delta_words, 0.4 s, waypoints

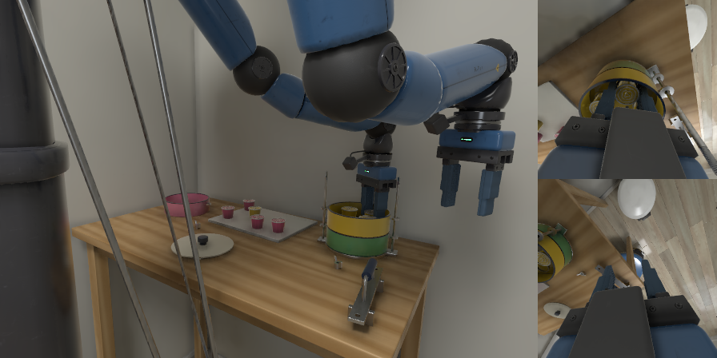R 335 135 524, 0 100 0, 51 0 -86, 50. L 266 230 777, 0 100 0, 31 0 -95, 39. Base. Camera 317, 0 19 98, 100 -2 0

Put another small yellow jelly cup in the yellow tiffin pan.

R right 0 L left 1 down 1 tipaway 0 open 11 B500500500
